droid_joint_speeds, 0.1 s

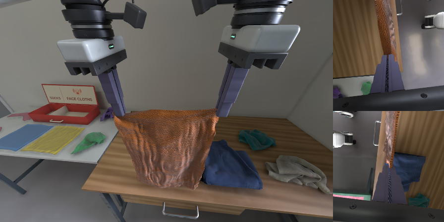R joints 137 27 -99 92 128 -99 -25, 404 -107 1242, 9 0 -100, 100 0 9, 2. L joints 130 36 -92 97 121 -104 -26, 405 158 1227, 9 0 -100, -100 1 -9, 2. Torso joints 394. Base. Head 5 32. Camera 159 8 1385, 84 8 -53, 9 -100 0

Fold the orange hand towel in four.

[0.00, 0.00, 0.00, 0.00, 0.00, 0.00, 0.00, 1.00, 0.00, 0.00, 0.00, 0.00, 0.00, 0.00, 0.00, 1.00, 0.000, 0.000, 0.000, 0.00, 0.00, 0.00]
